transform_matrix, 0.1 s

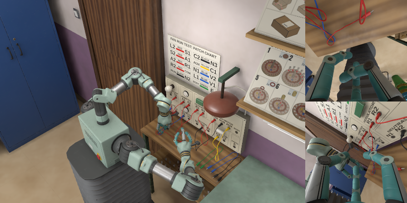R 448 -170 215, 56 81 16, 9 13 -99, 41, tips 0 -29 147, 25 15 146, -24 14 146. L 420 -26 142, -1 3 -100, 30 -95 -3, 29, tips 0 -28 102, 17 -10 146, -17 -9 147. Base. Camera -418 -1179 1551, 43 65 -63, 80 -60 -7
right matrix: 0.822 0.092 0.562 0.448 -0.569 0.129 0.812 -0.170 0.002 -0.987 0.159 0.215; gripper: 0.041; thumb: 0.000 -0.029 0.147; index: 0.025 0.015 0.146; middle: -0.024 0.014 0.146
left matrix: 0.953 0.302 -0.010 0.420 0.302 -0.953 0.030 -0.026 -0.001 -0.031 -1.000 0.142; gripper: 0.029; thumb: 0.000 -0.028 0.102; index: 0.017 -0.010 0.146; middle: -0.017 -0.009 0.147
base: 0.000 0.000 0.000

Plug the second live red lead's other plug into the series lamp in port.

right matrix: 0.846 0.071 0.528 0.430 -0.533 0.122 0.837 -0.219 -0.005 -0.990 0.141 0.215; thumb: 0.000 -0.029 0.146
left matrix: 0.953 0.304 -0.006 0.445 0.304 -0.952 0.036 -0.090 0.005 -0.036 -0.999 0.091; middle: -0.017 -0.009 0.146
